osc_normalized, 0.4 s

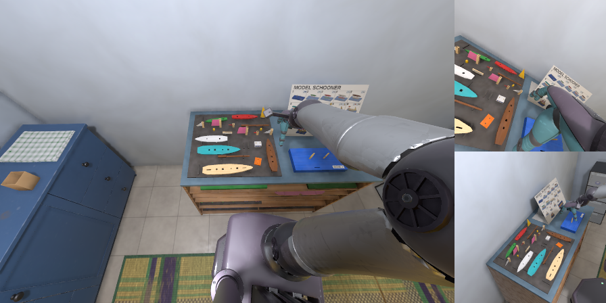R 485 20 290, -1 0 -100, 100 0 -1, 96, tips 15 -12 123, 23 106 124, 6 106 125, -10 41 66, -21 39 60. Base. Head 10 56. Camera 28 166 799, 54 9 -84, 17 -99 0

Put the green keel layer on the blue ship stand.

[-0.019, 0.013, 0.010, -0.002, -0.003, 0.001, -1.00, 0.000, 0.000, 0.000, 0.000, 0.000, 0.000, 0.000, 0.000, 0.000, 0.000, 0.000, 0.000, 0.000, 0.000, 0.000, 0.236, 0.035, 0.258, 0.000, 0.000]
